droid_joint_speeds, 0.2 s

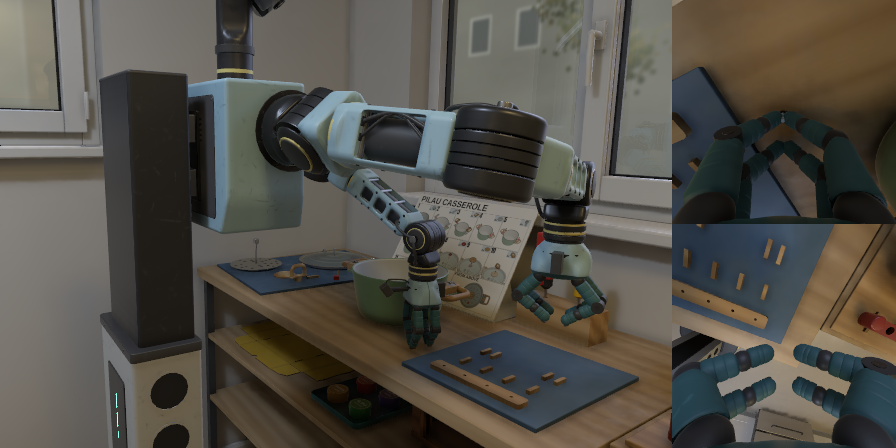R joints 40 86 -50 110 -97 82 -90, 399 -413 158, 0 0 -100, 42 -91 0, 16, tips 19 -16 110, 19 16 110, -19 16 109, -19 -16 109. L joints 81 -10 -122 64 -84 59 143, 429 -82 19, 0 0 -100, 38 93 0, 0, tips 19 7 131, 19 -9 131, -19 -6 130, -19 6 130. Torso joints 741. Base. Camera -342 -890 446, 56 81 -16, 83 -56 1

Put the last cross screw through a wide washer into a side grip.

[0.00, 0.00, 0.00, 0.00, 0.00, 0.00, 0.00, 0.86, 0.000, 0.000, 0.000, 0.000, 0.000, 0.000, 0.000, 0.000, 0.000, 0.000, 0.000, 0.000, 0.09, 0.03, 0.04, 0.10, 0.02, 0.05, 0.03, 1.00, 0.000, 0.000, 0.000, 0.000, 0.000, 0.000, 0.000, 0.000, 0.000, 0.000, 0.000, 0.000, 0.000, 0.000, 0.000, 0.00]
